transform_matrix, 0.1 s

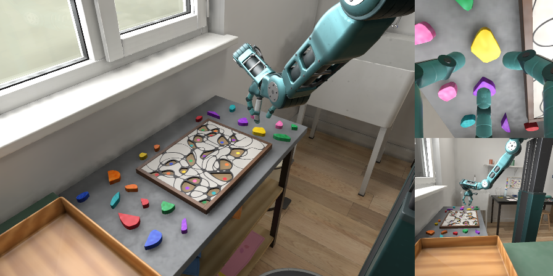R 417 -312 855, 0 0 -100, 69 72 0, 49, tips 0 -33 153, 29 16 152, -29 16 152. Base. Camera -17 576 1447, 49 -65 -58, -80 -60 -1
matrix: -0.721 0.693 0.001 0.417 0.693 0.721 0.004 -0.312 0.002 0.004 -1.000 0.855; gripper: 0.049; thumb: 0.000 -0.033 0.153; index: 0.029 0.016 0.152; middle: -0.029 0.016 0.152
base: 0.000 0.000 0.000

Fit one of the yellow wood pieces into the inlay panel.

matrix: -0.720 0.694 0.002 0.417 0.694 0.720 0.003 -0.313 0.001 0.003 -1.000 0.835; index: 0.029 0.017 0.152; middle: -0.029 0.017 0.152
